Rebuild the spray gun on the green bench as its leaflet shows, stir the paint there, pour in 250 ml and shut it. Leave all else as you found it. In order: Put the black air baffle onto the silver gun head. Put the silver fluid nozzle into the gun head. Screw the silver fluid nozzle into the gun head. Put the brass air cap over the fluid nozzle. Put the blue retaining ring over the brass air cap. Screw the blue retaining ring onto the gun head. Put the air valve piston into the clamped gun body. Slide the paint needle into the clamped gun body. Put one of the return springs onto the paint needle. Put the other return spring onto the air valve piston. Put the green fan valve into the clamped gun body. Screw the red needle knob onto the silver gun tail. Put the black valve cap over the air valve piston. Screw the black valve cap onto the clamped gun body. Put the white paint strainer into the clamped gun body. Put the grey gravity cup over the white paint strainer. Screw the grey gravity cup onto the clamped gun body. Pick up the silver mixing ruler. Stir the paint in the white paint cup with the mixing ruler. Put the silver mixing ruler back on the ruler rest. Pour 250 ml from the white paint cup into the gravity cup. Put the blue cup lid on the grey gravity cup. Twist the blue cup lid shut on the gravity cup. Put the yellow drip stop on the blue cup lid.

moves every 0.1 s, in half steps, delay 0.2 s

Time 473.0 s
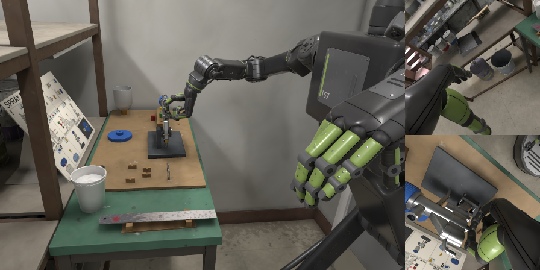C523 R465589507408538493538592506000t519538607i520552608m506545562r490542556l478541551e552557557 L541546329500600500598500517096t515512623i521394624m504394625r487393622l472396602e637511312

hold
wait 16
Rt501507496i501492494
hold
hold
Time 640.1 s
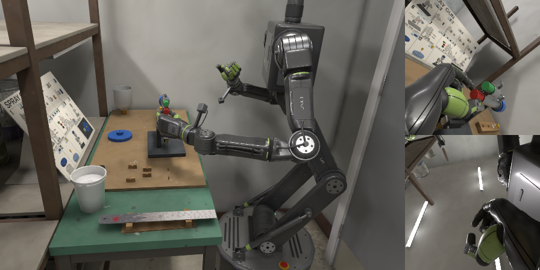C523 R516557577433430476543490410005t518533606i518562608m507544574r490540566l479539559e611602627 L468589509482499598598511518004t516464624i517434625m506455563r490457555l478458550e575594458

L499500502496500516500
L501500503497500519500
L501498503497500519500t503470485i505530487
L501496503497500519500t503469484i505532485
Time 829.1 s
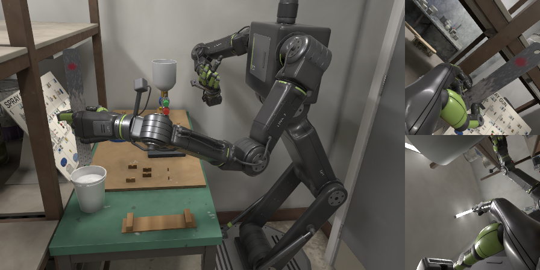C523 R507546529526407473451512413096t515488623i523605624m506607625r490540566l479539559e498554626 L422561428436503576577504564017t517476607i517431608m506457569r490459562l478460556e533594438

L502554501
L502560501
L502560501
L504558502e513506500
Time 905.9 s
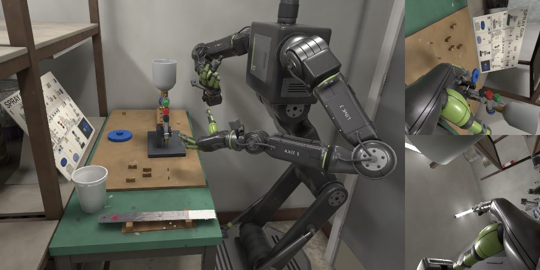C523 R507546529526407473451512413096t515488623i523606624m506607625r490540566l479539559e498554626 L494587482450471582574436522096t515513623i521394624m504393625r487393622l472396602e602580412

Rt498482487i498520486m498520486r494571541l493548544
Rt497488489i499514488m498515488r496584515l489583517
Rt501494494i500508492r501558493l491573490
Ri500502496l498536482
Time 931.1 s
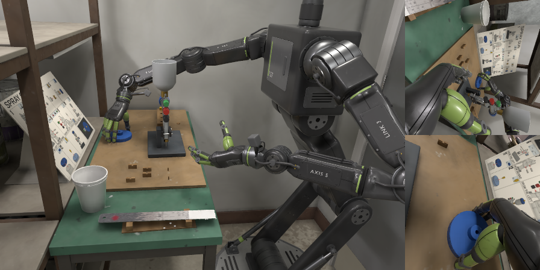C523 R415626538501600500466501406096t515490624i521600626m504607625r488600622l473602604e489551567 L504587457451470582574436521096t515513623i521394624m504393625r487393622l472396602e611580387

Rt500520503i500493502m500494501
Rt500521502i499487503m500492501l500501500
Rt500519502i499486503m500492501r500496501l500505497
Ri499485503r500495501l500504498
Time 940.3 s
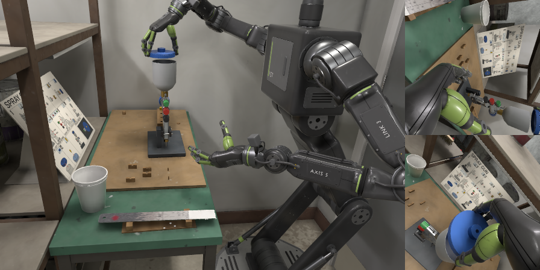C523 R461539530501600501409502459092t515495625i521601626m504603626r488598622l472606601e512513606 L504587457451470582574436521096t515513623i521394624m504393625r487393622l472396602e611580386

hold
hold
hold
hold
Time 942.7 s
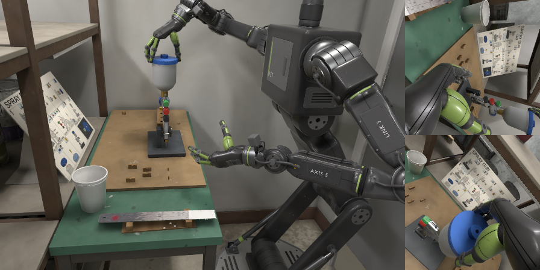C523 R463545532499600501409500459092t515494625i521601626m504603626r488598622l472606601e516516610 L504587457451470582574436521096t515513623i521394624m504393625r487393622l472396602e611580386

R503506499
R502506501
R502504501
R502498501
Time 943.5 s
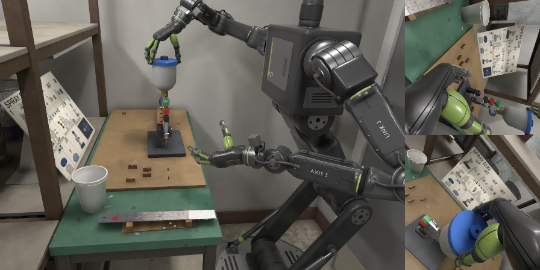C523 R463547532499600501409500458092t515495625i521601626m503603626r488598622l472606601e516517610 L504587457451470582574436521096t515513623i521394624m504393625r487393622l472396602e611580386

Rt501518502i498484503m501498500
hold
hold
hold
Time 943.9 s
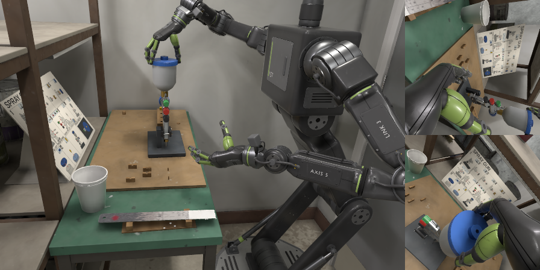C523 R463547532499600501409500458092t516495625i521601626m504603625r488598622l472606601e516517610 L504587457451470582574436521096t515513623i521394624m504393625r487393622l472396602e611580386

hold
hold
hold
hold
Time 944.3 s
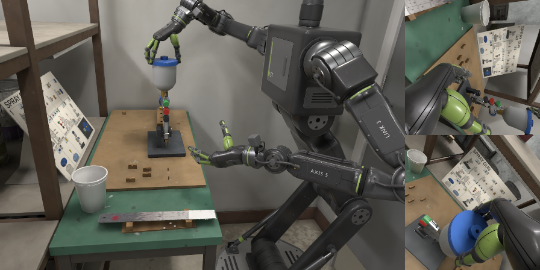C523 R463547532499600501409500458092t516495625i521601626m504603625r488598622l472606601e516517610 L504587457451470582574436521096t515513623i521394624m504393625r487393622l472396602e611580386

hold
hold
hold
hold
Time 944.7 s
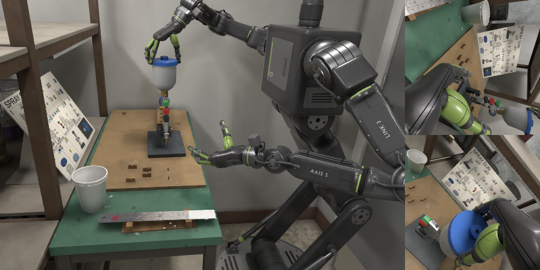C523 R463547532499600501409500458092t516495625i521601626m504603625r488598622l472606601e516517610 L504587457451470582574436521096t515513623i521394624m504393625r487393622l472396602e611580386

hold
hold
hold
hold
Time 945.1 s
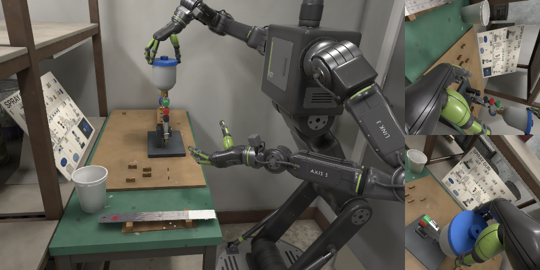C523 R463547532499600501409500458092t516495625i521601626m504603625r488598622l472606601e516517610 L504587457451470582574436521096t515513623i521394624m504393625r487393622l472396602e611580386

hold
hold
R502498501500504500500
R500498500500518500500
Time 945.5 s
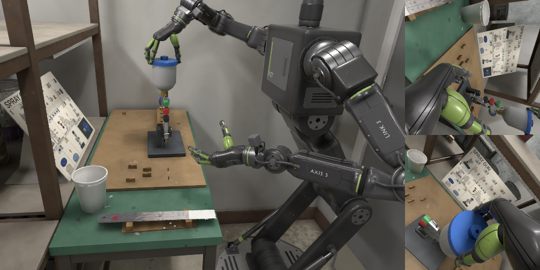C523 R463547532499600501409500458092t516495625i521601626m504603625r488598622l472606601e516517610 L504587457451470582574436521096t515513623i521394624m504393625r487393622l472396602e611580386

R500498500500530500500
R500498500499536502500t500518502i499484503m499499500
R500498500499538502500
R500498500500538500500
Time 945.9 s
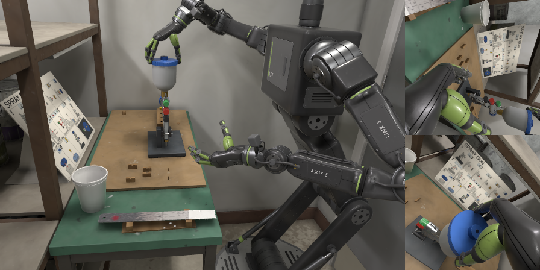C523 R462547532499600501404500472092t516495625i521601626m504603625r488598622l472606601e514516609 L504587457451470582574436521096t515513623i521394624m504393625r487393622l472396602e611580386

R500498500502538501500
R500498500502538501500
R499498502500536500500
R499498502500536500500
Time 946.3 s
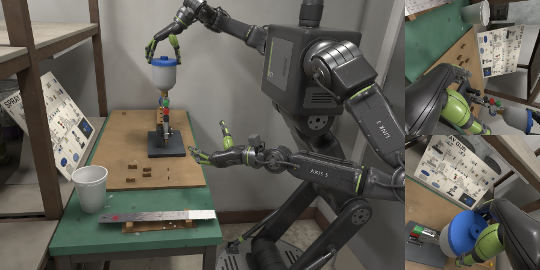C523 R462547532499600501400499497092t515495625i521601626m503603625r488598622l472606601e510514605 L504587457451470582574436521096t515513623i521394624m504393625r487393622l472396602e611580386

R499498502499538502500
R499498502501538503500
R499498502502536501500
R499498502500536500500
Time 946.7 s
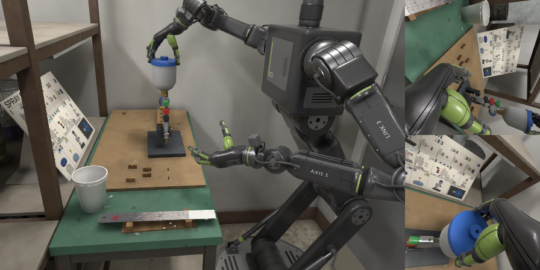C523 R462547532499600500404499528092t515494624i521601626m503603625r488598622l472606601e506511599 L504587457451470582574436521096t515513623i521394624m504393625r487393622l472396602e611580386

R499498502500538500500
R499498502500538500500
R499498502500538500500
R499498502502536501500t502519502m501499500
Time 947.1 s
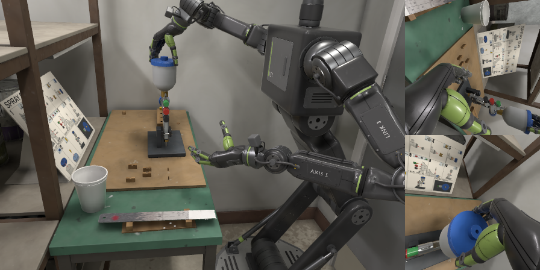C523 R461547532499600501415499553092t515494624i521600626m503602625r488598622l472606601e501509593 L504587457451470582574436521096t515513623i521394624m504393625r487393622l472396602e611580386

R499498502502536501500
R501498503500538500500
R501498503499538502500
R501498503500536500500t503519502m500499500
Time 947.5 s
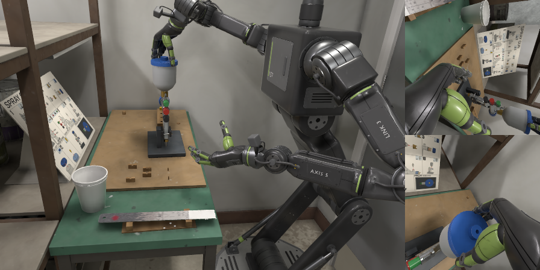C523 R461547532499600501432499574092t514494624i521600626m504602625r488598622l472606601e498507587 L504587457451470582574436521096t515513623i521394624m504393625r487393622l472396602e611580386

R499498502500536500500
R498498504502538501500
R500498504502534501500
R501498503500520500500
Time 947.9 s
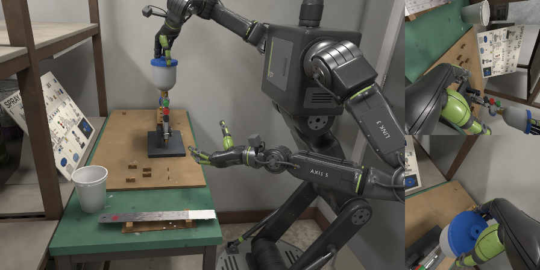C523 R461547532499600501455499589092t515494624i521600626m504602625r488598622l472606601e498499581 L504587457451470582574436520096t515513623i521394624m504393625r487393622l472396602e611580386

hold
Rt504519503r500499500
hold
Re504488496
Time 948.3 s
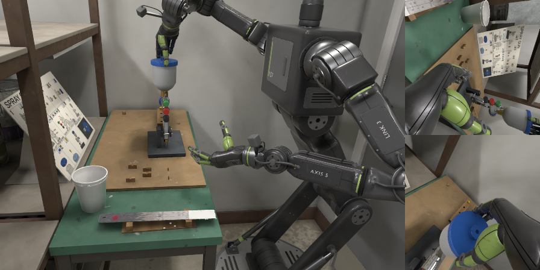C523 R461547533499600501467499594092t515494624i521600626m504602625r488597622l472606601e498496578 L504587457451470582574436520096t515513623i521394624m504393625r487393622l472396602e611580386

Rt502514502i499490502
Rt500504501i500497501r501500500
Rt500498500i500501500m500501500r500501500l500501499
Rt500497499i500503499m500504500r500504500l500504498
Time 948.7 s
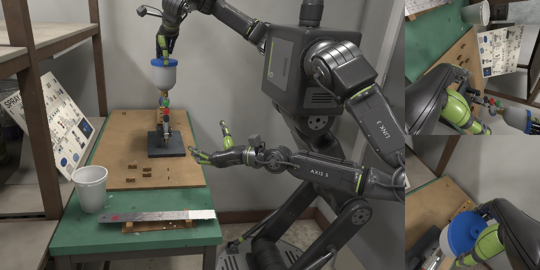C523 R461547533499600501466499594092t516494624i521600626m504602625r487598622l472606601e499494578 L504587457452470582574436520096t515513623i521394624m504393625r487393622l472396602e611580386

Rt500495499i500505498m500506499r500507500l500506496
Rt500487494i500512493m500510496r500514496l500509493
Rt500490495i500514492m500508496r500512496l500504497
Ri500508495r500508496l500502499
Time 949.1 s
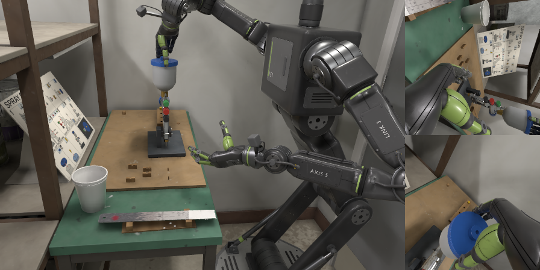C523 R460547533499600501467499594096t515488623i521603625m504607625r488604622l472610598e499494578 L504587457451470582574436521096t515513623i521394624m504393625r487393622l472396602e611580386

Rt500499499i500502499l500498501
Rl500498502
R502498501500490500500
R503498499500450500500e531468524
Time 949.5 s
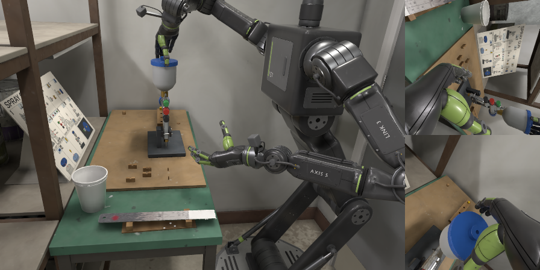C523 R461547533499600501467498594096t515480619i521614619m504614621r487614617l472612597e499494577 L504587457451470582574436521096t515513623i521394624m504393625r487393622l472396602e611580386

R504498500501410498500e551466554
R509496500501390498500
R509498500499388497500
R506498501498388499500
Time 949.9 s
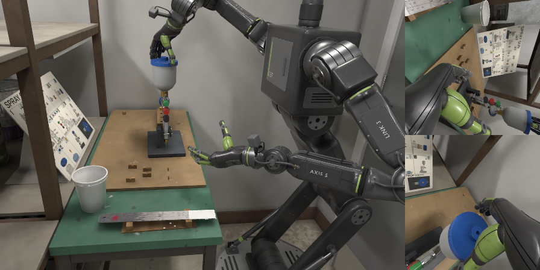C523 R461547532500600502429498570096t515480619i521613620m504614621r487614617l472611597e504490583 L504587457452470582574436520096t515513623i521394624m504393625r487393622l472396602e611580386

R504500500498390499500
R504498500498392499500
R504496500498400499500
R504496502499436502500
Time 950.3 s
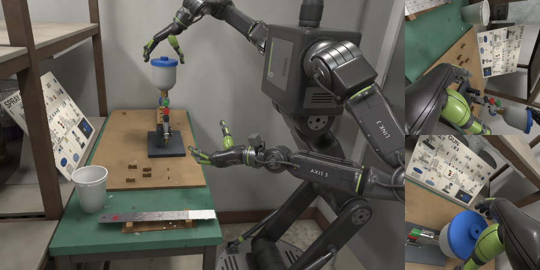C523 R462547532500600502400500506096t515480619i521613620m504614621r487614617l472611597e514500602 L504587457452470582574436521096t515513623i521394624m504393625r487393622l472396602e611580386

R502498501497476501500
hold
hold
R501498498500500500500
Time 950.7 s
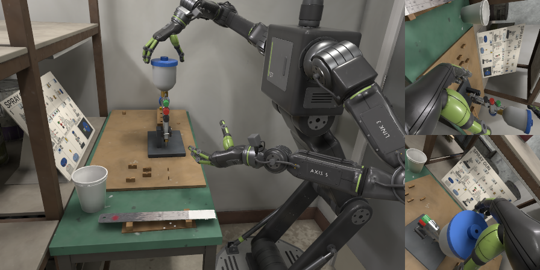C523 R462547532499600501409500458096t515480619i521613620m504614621r488614617l472611597e519508610 L504587457452470582574436521096t515513623i521394624m504393625r487393622l472396602e611580386

hold
hold
R502498501
hold
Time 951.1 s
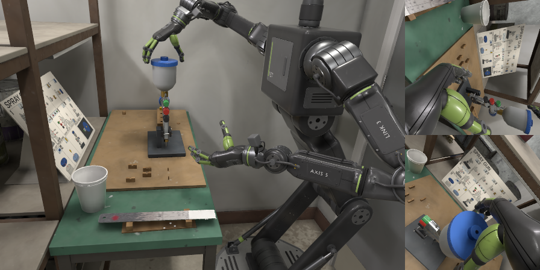C523 R462547532499600501409500458096t515480619i521613620m504614621r488614617l472611597e519508610 L504587457452470582574436521096t515513623i521394624m504393625r487393622l472396602e611580386

hold
hold
hold
hold
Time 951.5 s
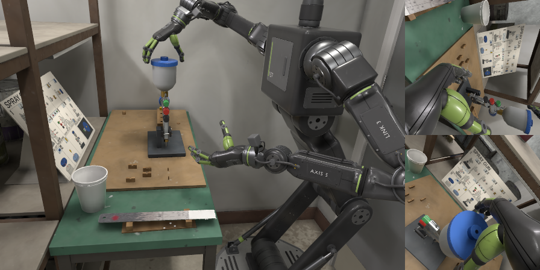C523 R462547532499600501409500458096t515480619i521613620m504614621r488614617l472611597e519508610 L504587457451470582574436521096t515513623i521394624m504393625r487393622l472396602e611580386

hold
Rt500505503i500497502m500495503r500496503l500496503
hold
Rt500505503i500496503m500495503r500495503l500493505
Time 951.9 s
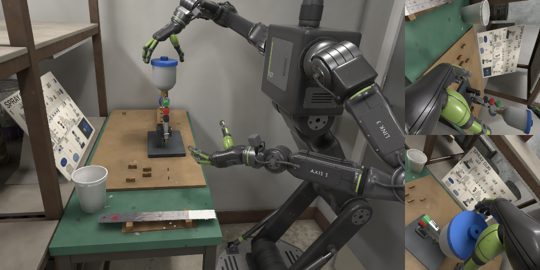C523 R462547532499600501409500458096t515480619i521613620m504614621r488614617l472611597e519508610 L504587457451470582574436521096t515513623i521394624m504393625r487393622l472396602e611580386

Rt500505502i500496503m500495502r500494502l500493504
Rt500506502i500494503m500495501r500494501
Rt500505502i500493503m500495501r500495501
Ri500495502m500495500r500494500l500501500
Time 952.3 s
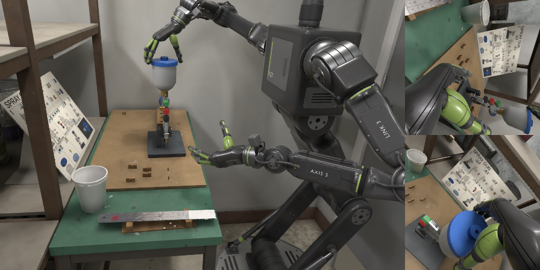C523 R462547532499600501409500458096t515486622i521609623m504607625r488608621l472604603e519508610 L504587457451470582574436521096t515513623i521394624m504393625r487393622l472396602e611580386

Ri500495501m500495500r500495500
Rt500502501i500495501m500495500r500495500l500505497
Rt500503501i500502499m500499500l500502499
Rt500513503i500499500m500499500
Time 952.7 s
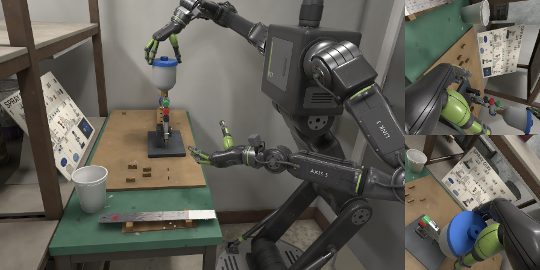C523 R462547532499600501409500458096t515490624i521601626m504601625r488600621l472603603e519508610 L504587457451470582574436521096t515513623i521394624m504393625r487393622l472396602e611580386

Rt500521504i500496501m500497500
R502498501500504500500t500525504i500492502m500495501l500499501
R500500500500516500500t500522503i500491502m500494500
R498500499500530500500
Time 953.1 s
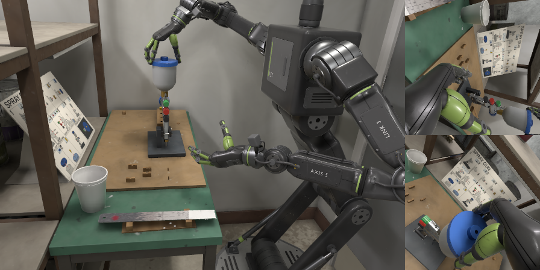C523 R462547532499600501409500458094t515492624i521601626m504601625r488598622l472605602e519508610 L504587457452470582574436521096t515513623i521394624m504393625r487393622l472396602e611580386

R498500499502536501500t502521503m500493500
R498500499502538501500
R498500499500538500500
R497500501500538500500
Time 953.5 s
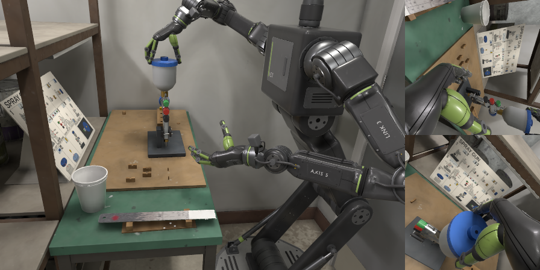C523 R462547532499600501403500476093t514492624i521601626m504601625r488598622l472604603e517506608 L504587457452470582574436521096t515513623i521394624m504393625r487393622l472396602e611580386

R499500502500538500500
R498500499500538500500
R498500499500536500500
R499498502500536500500t503522504i499492502
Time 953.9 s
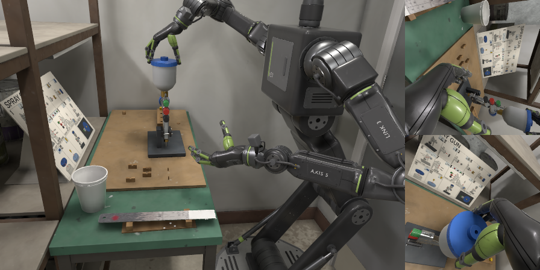C523 R462547532499600500400499507093t514492624i521601626m504600625r488598622l472604603e514502603 L504587457451470582574436521096t515513623i521394624m504393625r487393622l472396602e611580386

R499498502500538500500
R497500501500538500500
R498500499502536501500
R499498502500536500500
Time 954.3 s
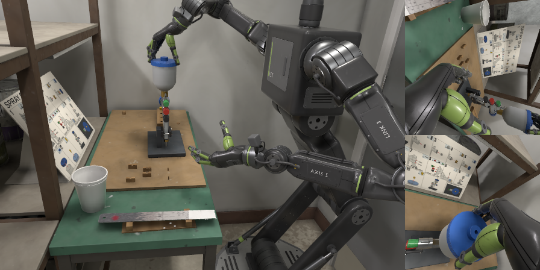C523 R461547532500600500406500534093t515492624i521600626m504600625r488598622l472604603e510499598 L504587457451470582574436521096t515513623i521394624m504393625r487393622l472396602e611580386

R499500502500538500500
R499500502500538500500
R499498502500538500500
R499498502499538502500t504522504i499493502
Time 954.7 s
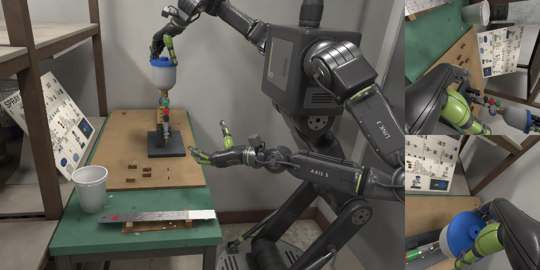C523 R461547532500600500417500555093t515492624i521600626m504600625r488598622l472604603e506496591 L504587457451470582574436521096t515513623i521394624m504393625r487393622l472396602e611580386

R499498502499538502500
R498498504500534500500t508522504m499494501
R500498504502526501500r500496501
R501498503502520501500t510521504
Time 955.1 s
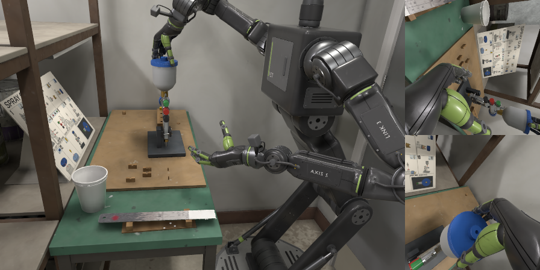C523 R461547532499600499437500578092t512493624i522600626m505601625r488598621l472604603e503495585 L504587457451470582574436521096t515513623i521394624m504393625r487393622l472396602e611580386

R500500504500516500500
R500500504500516500500t511520503i497492501m499492500r500498500
R501498503500500500500
hold
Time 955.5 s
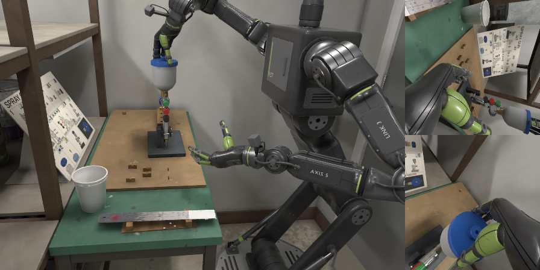C523 R461547532499600499447500585091t512494624i522600626m504601626r488597622l472604603e501494582 L504587457451470582574436520096t515513623i521394624m504393625r487393622l472396602e611580386

hold
hold
hold
hold
